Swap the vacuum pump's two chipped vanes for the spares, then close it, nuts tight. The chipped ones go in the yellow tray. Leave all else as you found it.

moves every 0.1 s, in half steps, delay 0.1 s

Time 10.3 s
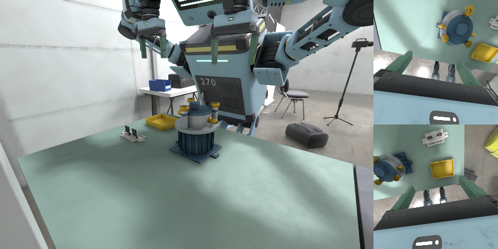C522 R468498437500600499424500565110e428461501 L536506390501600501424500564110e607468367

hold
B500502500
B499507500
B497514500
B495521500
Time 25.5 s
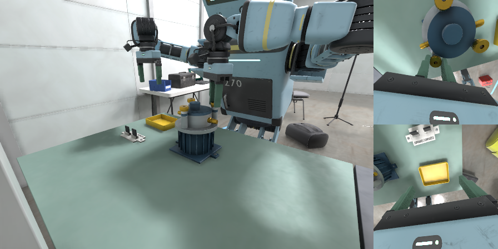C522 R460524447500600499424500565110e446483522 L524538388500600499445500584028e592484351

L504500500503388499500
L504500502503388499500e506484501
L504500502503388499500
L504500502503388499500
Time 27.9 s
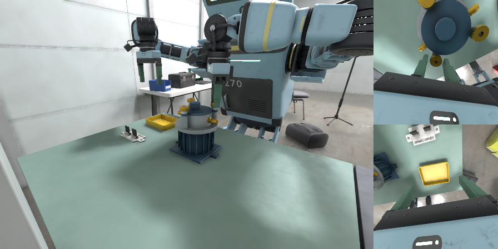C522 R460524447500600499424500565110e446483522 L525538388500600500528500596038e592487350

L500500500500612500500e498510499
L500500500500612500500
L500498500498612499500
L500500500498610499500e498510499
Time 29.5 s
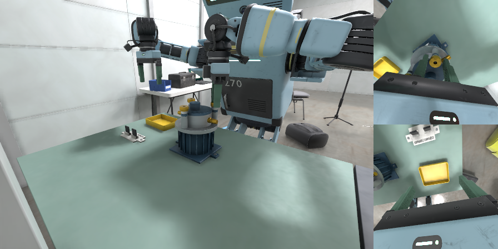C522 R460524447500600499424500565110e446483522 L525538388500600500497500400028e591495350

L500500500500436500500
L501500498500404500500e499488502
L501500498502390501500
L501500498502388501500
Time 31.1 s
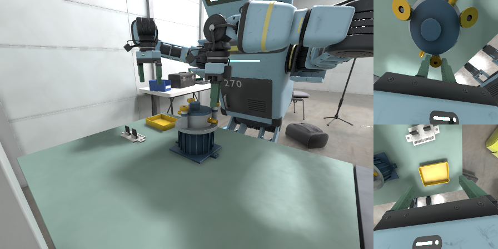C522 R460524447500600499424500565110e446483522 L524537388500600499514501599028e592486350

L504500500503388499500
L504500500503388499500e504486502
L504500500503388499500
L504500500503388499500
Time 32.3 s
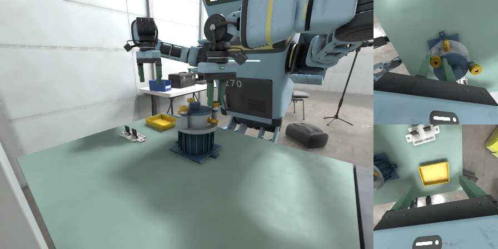C522 R460524447500600499424500565110e446483522 L525537387500600500411500455028e593478352

hold
L502500501500514500510
L502500501500532500500
L501500503500566500500
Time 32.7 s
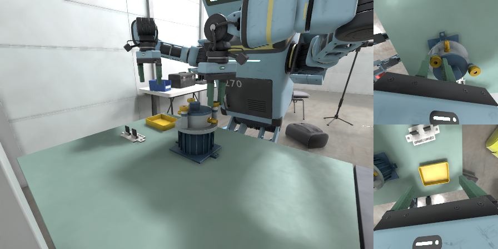C522 R460524447500600499424500565110e446483522 L525537388500600500407500465038e593479352

L500500500500596500500e499512497
L500500500500610500500
L500500500500610500500
L500500500500612500500e496514498
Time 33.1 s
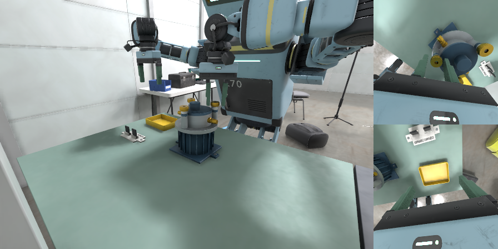C522 R460524447500600499424500565110e446483522 L525537388500600500408500539038e593483351

L500500500498612499500
L500500500499612502500e498508499
L500500500500612500500
L498500499498612499500
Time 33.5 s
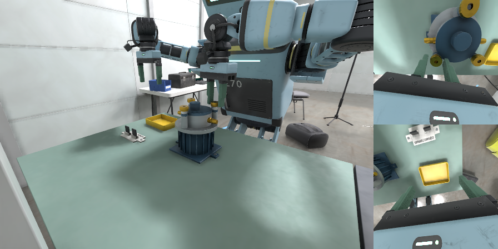C522 R460524447499600499424500565110e446483522 L525537388500600500467500594038e592485350

L500502500498612499500
L500500500499612502500e498510499
L500500500500610500500
L500500500498610499500
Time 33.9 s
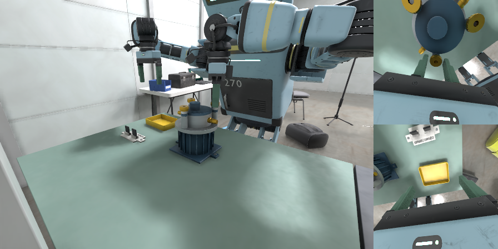C522 R460524447500600499424500565110e446483522 L525537388500600500547500588038e592488350

L500500500497612501500e501508498
L500500500500612500500
L500498500500612500500
L500500500498612499500e498510499
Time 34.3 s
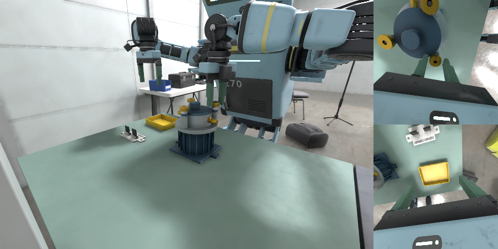C522 R460524447500600499424500565110e446483522 L525537388500600500594500534038e591491350

L500500500497612501500
L500500500499612502500e500504500
L500500500500612500500
L500500500498612499500
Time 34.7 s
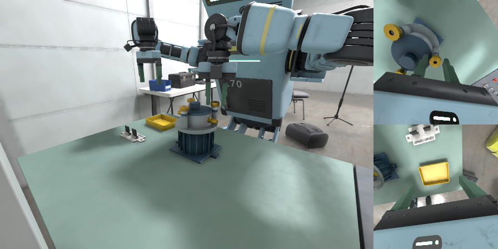C522 R460524447500600499424500565110e446483522 L525537388499600500588500453038e591492350

L500502500498612499500e501508498
L498500499500612500500
L500500500500606500500
L500500500499578502500
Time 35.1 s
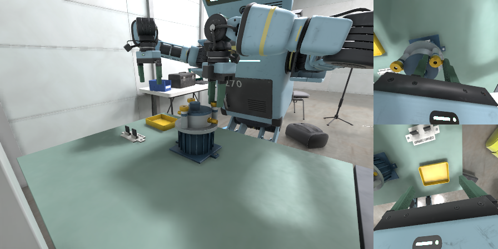C522 R460524447500600499424500565110e446483522 L525537388500600500516500401038e591494350

L500500500499544502484
L500500500500508500500
L500500500500476500500e499488502
L501500498500436500500
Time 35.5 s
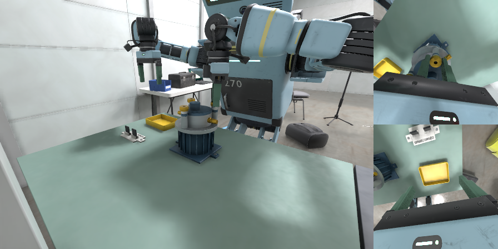C522 R460524447500600499424500565110e446483522 L525537388500600500505500400028e591494350

L501500498500404500500
L501500498501390498500
L501500498503388499500e499490502
L501500498502388501500
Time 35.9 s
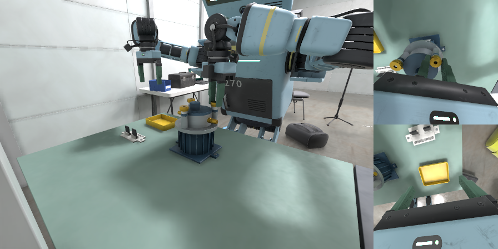C522 R460524447500600499424500565110e446483522 L525537388500600500565500424028e591493350

L501500498500388500500
L501500498502388501500e502488501
L502500496502388501500
L502500496500388500500
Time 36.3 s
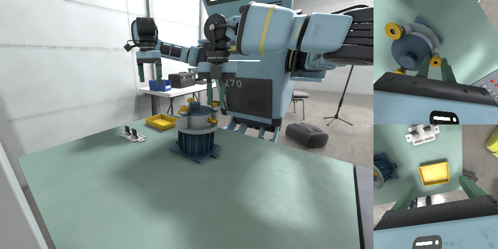C522 R460524447500600499424500565110e446483522 L525537388500600500600500507028e591490350

L502500496500386500500
L504500497500386500500e504486500
L504500497501388498500
L504500497503388499500
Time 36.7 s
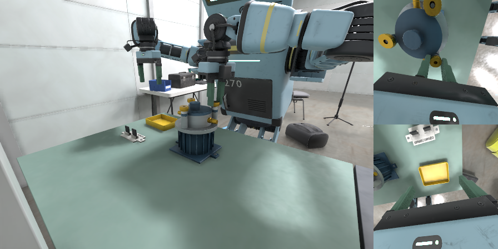C522 R460524447500600499424500565110e446483522 L524537388500600500570500572028e591488350

L504500497503388499500e504486500
L505500498501388498500
L504500500501388498500
L504500500503388499500e504486502
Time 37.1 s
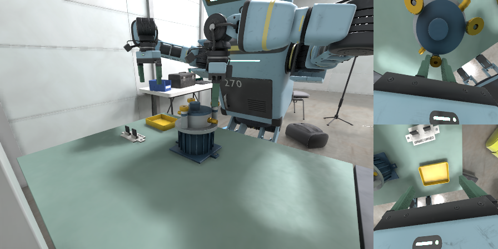C522 R460524447500600499424500565110e446483522 L524537388500600500494500600028e592486350

L504500500503388499500
L504500500503388499500
L504500500503388499500e504486502
L504500502503388499500
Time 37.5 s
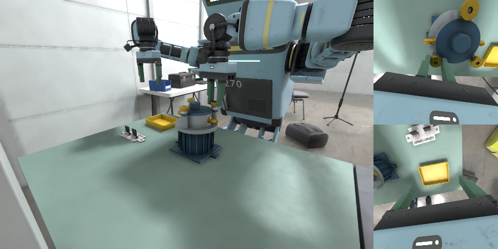C522 R460524447500600499424500565110e446483522 L525537387500600500422500563028e592483351

L504500502502388501500
L504500502502388501500e505482503
L504500502502394501500
L504500502502420501500
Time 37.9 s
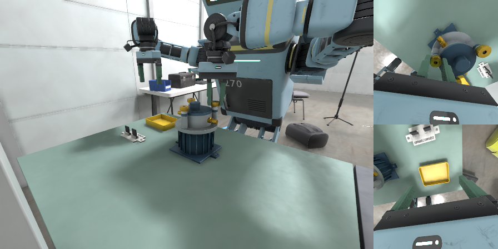C522 R460524447500600499424500565110e446483522 L525537387500600500401500485028e593479352

L502500501502452501500
L502500501502478501500
hold
hold
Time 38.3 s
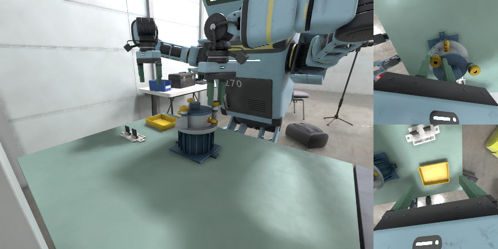C522 R460524447500600499424500565110e446483522 L525537387500600500411500455028e593479352

L502500501500514500510
L502500501500532500500
L502500501500566500500e501506498
L500500500500596500500
